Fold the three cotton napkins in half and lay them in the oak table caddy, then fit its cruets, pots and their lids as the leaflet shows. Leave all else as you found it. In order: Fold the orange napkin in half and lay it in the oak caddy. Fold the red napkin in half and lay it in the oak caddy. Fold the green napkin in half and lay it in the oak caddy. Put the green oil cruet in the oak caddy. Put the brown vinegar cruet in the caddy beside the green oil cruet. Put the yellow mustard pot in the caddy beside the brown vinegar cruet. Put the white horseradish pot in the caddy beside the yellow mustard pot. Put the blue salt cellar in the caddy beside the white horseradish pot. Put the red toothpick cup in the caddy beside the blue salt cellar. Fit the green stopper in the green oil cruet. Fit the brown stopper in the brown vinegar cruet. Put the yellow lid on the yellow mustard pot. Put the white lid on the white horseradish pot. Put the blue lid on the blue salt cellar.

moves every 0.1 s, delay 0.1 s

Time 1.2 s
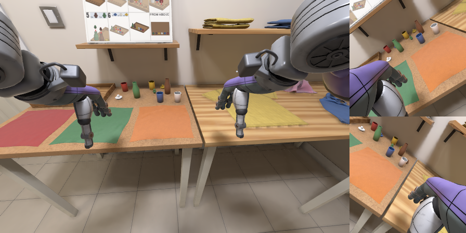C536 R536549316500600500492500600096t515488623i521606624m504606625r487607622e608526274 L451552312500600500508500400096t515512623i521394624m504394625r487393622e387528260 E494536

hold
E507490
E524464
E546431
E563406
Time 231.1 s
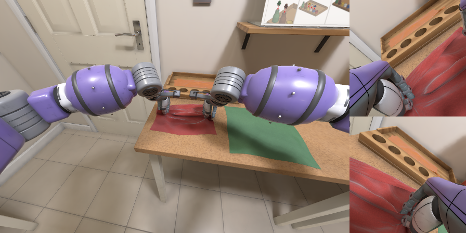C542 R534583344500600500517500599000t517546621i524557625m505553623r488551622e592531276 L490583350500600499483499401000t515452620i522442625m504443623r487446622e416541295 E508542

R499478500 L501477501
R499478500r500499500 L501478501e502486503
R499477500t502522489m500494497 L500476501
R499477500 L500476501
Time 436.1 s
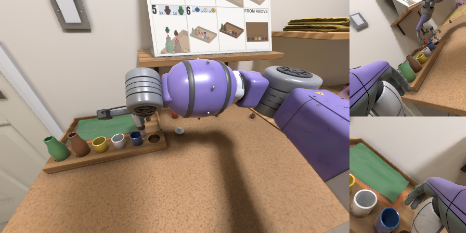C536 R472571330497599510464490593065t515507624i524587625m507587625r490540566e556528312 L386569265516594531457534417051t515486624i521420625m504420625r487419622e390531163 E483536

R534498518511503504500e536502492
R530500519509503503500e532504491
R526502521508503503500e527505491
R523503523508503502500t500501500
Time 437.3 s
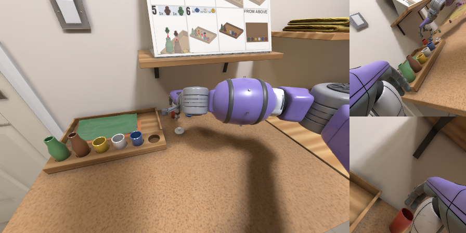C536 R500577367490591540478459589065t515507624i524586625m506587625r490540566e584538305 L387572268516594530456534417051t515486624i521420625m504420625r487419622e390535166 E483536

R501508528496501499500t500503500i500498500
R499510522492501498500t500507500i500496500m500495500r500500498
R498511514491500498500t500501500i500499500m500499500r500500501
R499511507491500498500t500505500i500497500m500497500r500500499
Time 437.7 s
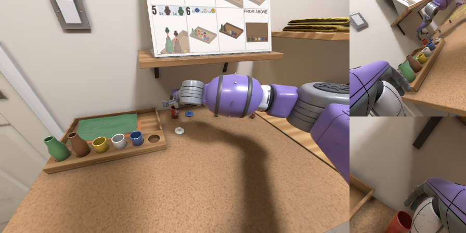C536 R501581378493594533479466592055t515513625i524583625m506583625r490540565e579538307 L387572268516594530456534417051t515486624i521420625m504420625r487419622e390535166 E483536

R499509503494500499500t500497500i500501500m500501500r500500501
R499506501496500499500
Ri500501500
R500501500
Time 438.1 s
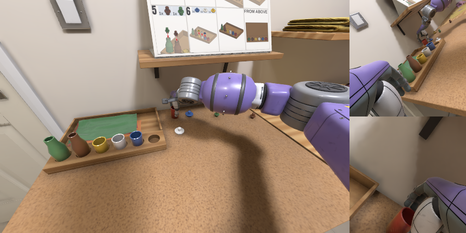C536 R500585379494597525478475594057t515511625i524583625m506583625r490540566e576538309 L387572268516594530456534417051t515486624i521420625m504420625r487419622e390535166 E483536

hold
Rm500499500
Rt500503500i500497500m500497500
R501500500t500504500i500498500m500498500
R502500501t500509499i500496500m500497499r500500498
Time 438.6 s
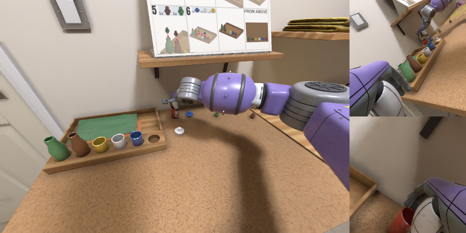C536 R500585379494597525478474594055t515512625i524581625m506582625r490540566e576538309 L387572268516594530456534417051t515486624i521420625m504420625r487419622e390535166 E483536

Rt500503500i500496500m500496500r500500501
Rt500504500i500495500m500495500r500500501
Rt500503500i500495500
Ri500495500m500495500
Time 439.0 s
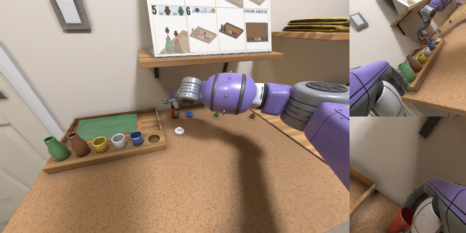C536 R501585379494597525478474594045t515517624i524577625m506577625r490540566e576538309 L387572268516594530456534417051t515486624i521420625m504420625r487419622e390535166 E483536

Rt500504500i500495500m500495500
Rt500499500i500495500
Ri500501500m500499500
Rt500506499i500498499m500498499r500500499
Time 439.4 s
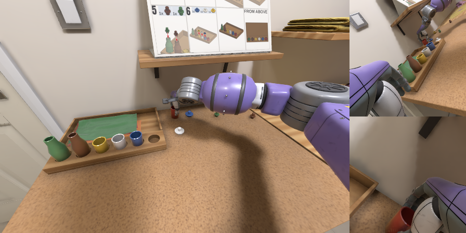C536 R501585379494597525478474594040t515518624i524572626m506573625r490540566e576538309 L387572268516594530456534417051t515486624i521420625m504420625r487419622e390535166 E483536

Rt501515498i499495499m500496499r500500497
Rt501518497i499491499m500493498
Rm500492498r500500497
Rt501516497i499489498m500490498r500500497
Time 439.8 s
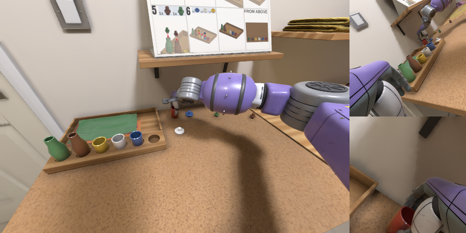C536 R501585379494597525478475594037t515521624i524573626m506573625r490540564e576538309 L387572268516594530456534417051t515486624i521420625m504420625r487419622e390535166 E483536

hold
Rt501517496i499490498r500500497
R500500500i499491498m499492497r500500497
R500498498
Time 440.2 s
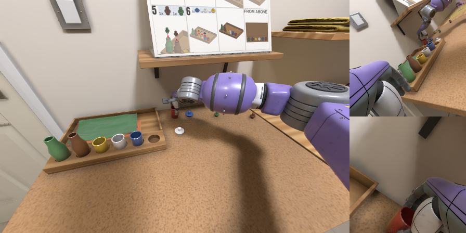C536 R501585379494597525478474594036t515520624i524572625m507571625r490540560e576538309 L387572268516594530456534417051t515486624i521420625m504420625r487419622e390535166 E483536

R501496496r500501497
R501494492
R501492486
R501491479500499500500t501518496m500493498r500501499e511492496
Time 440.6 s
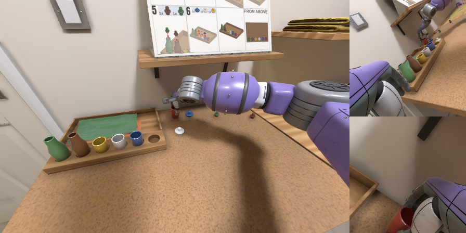C536 R501583376494597525478474594036t515520624i524571625m506571625r490541557e577538308 L387572268516594530456534417051t515486624i521420625m504420625r487419622e390535166 E483536

R500490474500498500500
R499489472500498500500
R498486473500498500500
R496486473500497500500
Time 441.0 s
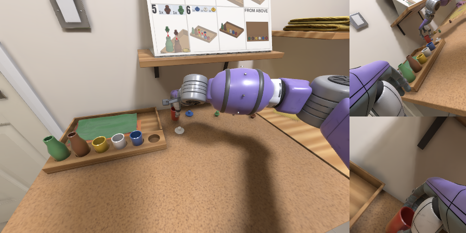C536 R499574364493596525475474593036t515520624i524571625m506571625r490542556e580531305 L386568265516594531457534417051t515486624i521420625m504420625r487419622e390531163 E483536

R494487473
R492491474499498500500
R489494475499498499500
R485496475
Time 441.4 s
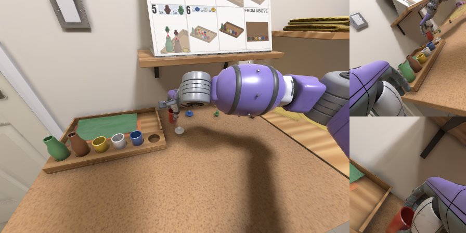C536 R496570352492597525472474592036t515520624i524571625m506571625r490542556e582529304 L386568265516594531457534417051t515486624i521420625m504420625r487419622e390531163 E483536

R482497475500498500500
R481498476
R480500476499498500500
R480502478
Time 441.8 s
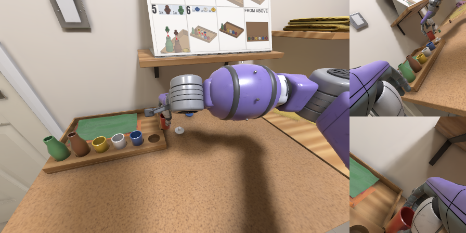C536 R489569341492596525470474592036t515520624i524571625m506571625r490542556e577528306 L386568265516594531457534417051t515486624i521420625m504420625r487419622e390531163 E483536

R481504480500499500500e481497506
R483506483500499500500
R486507487500499500500
R491507491
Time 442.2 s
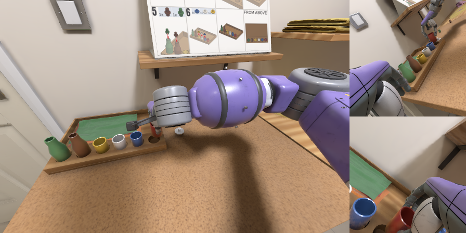C536 R483575336492597525469474592036t515520624i524571625m506571625r490542556e571532310 L387573268516594530456534417051t515486624i521420625m504420625r487419622e390535166 E483536

R494504495500499500500
hold
hold
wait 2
R500500500499500500500
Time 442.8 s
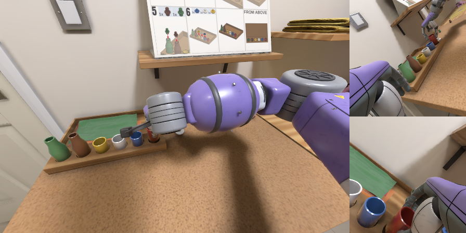C536 R481577334492597524468474591036t515520624i524571625m506571625r490542556e568533311 L387573268516594530456534417051t515486624i521420625m504420625r487419622e390535166 E483536

R500500500498500500500
R500500500497500500500
R500501500497500500500
R500501501498500500500
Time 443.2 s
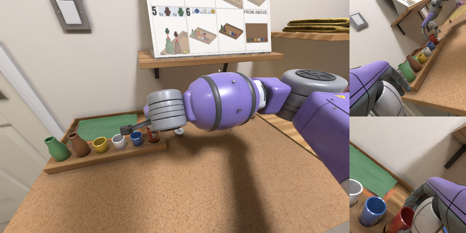C536 R481577334492597521468477592036t515520624i524571625m506571625r490542556e568533311 L387573268516594530456534417051t515486624i521420625m504420625r487419622e390535166 E483536

R500501501498500500500
hold
hold
hold
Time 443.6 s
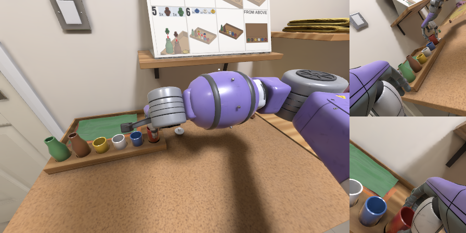C536 R481577334492598519468479593036t515520624i524571625m506571625r490542556e568533311 L387573268516594530456534417051t515486624i521420625m504420625r487419622e390535166 E483536

R501500500499500499500
R501501500
R500502500
R500503499499500500500
R500504499
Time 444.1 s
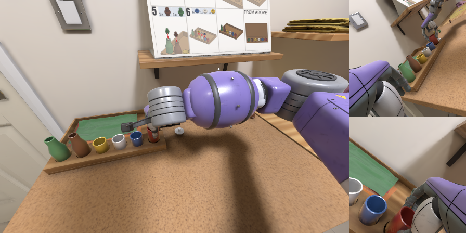C536 R481578334492598518468480593036t515520624i524571625m506571625r490542556e568533311 L387573268516594530456534417051t515486624i521420625m504420625r487419622e390535166 E483536

R500503500
R500503500
hold
R500501500t500518496m501494499r500501499
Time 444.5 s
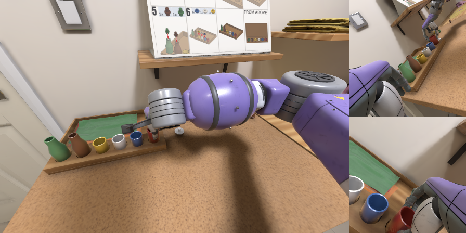C536 R481579334492598517468481593036t515520624i524571625m506571625r490542556e568534311 L387573268516594530456534417051t515486624i521420625m504420625r487419622e390535166 E483536

hold
hold
R500501500
hold
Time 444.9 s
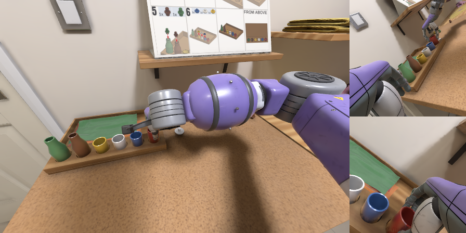C536 R481579334492598517468481593036t514520624i524571625m507572625r490543555e568534311 L387573268516594530456534417051t515486624i521420625m504420625r487419622e390535166 E483536

R500503500
R500504500
R500505500
R500506500t502518496m499492498
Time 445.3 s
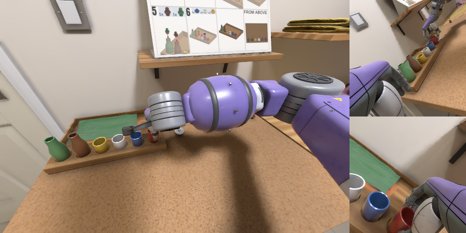C536 R481581334492598517468481593036t514520624i524571625m507572625r490543555e568535311 L387573268516594530456534417051t515486624i521420625m504420625r487419622e390535166 E483536

R500506500
R500505500
R500503500
hold
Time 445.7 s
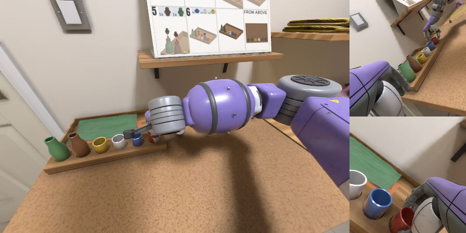C536 R481583334492598517468481593036t514520624i524571625m506571625r490543555e568536311 L387573268516594530456534417051t515486624i521420625m504420625r487419622e390535166 E483536

R500502500
hold
hold
Rt502514497i499493498m500495498
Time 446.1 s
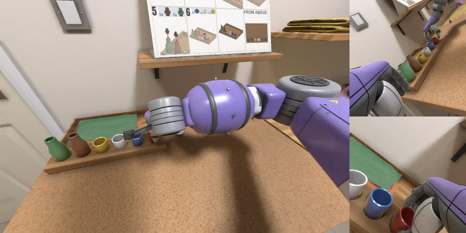C536 R481583334492598518468481593036t514520624i524571625m506571625r490543555e568536311 L387573268516594530456534417051t515486624i521420625m504420625r487419622e390535166 E483536

Rt501505500i500498500m500498500
Rt500499500i500501500m500501500
Ri500501500
Rt500498500i500502500m500502500
Rt500498500i500502500m500503500
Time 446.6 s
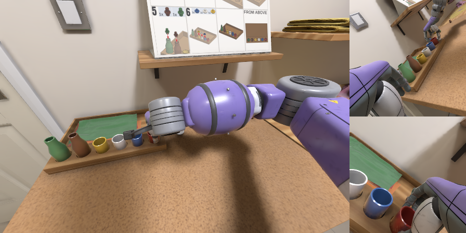C536 R481583334492598517468481593040t515518624i524573625m506573625r490543555e568536311 L387573268516594530456534417051t515486624i521420625m504420625r487419622e390535166 E483536

Rt500495500i500506500m500506500r500499502
Rt500493500i500508500m500508500r500499505
Rt500495500r500499505
Rr500499505
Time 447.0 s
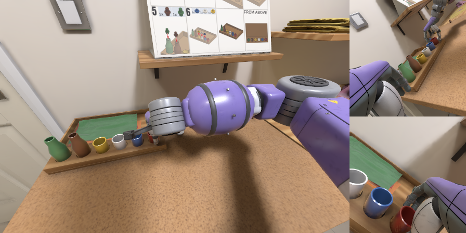C536 R481583334492598517468481593052t515513625i524580625m506580626r490542558e568536311 L387573268516594530456534417051t515486624i521420625m504420625r487419622e390535166 E483536

Rr500499505
Rr500499505
Rr500499504
hold
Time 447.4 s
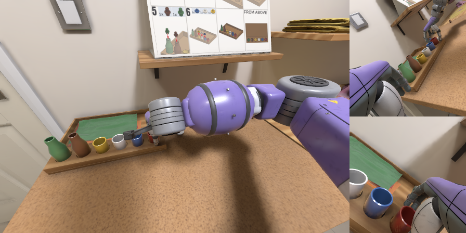C536 R481583334492598517468481593055t515511625i524582625m506582626r490541565e568536311 L387573268516594530456534417051t515486624i521420625m504420625r487419622e390535166 E483536

hold
R500497500t500499500i500501500m500501500 Le500506501
R501494500t500498500i500503500m500503500
R502488500500500499500t500497500
R504482500501500499500
